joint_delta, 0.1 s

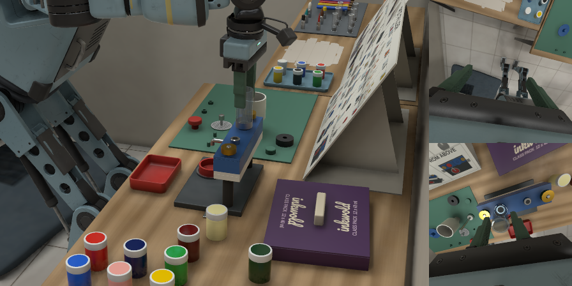R joints 131 55 -98 73 -83 94 23, 580 -441 183, 0 1 -100, -10 -100 -1, 41. L joints 152 54 -82 119 127 -109 73, 353 238 357, 0 0 -100, 0 -100 0, 110. Torso joints 389. Camera 849 -1649 703, -23 86 -45, 96 26 1

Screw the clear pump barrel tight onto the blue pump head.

R493499505500496501223500 L497501499502498502500500 T502
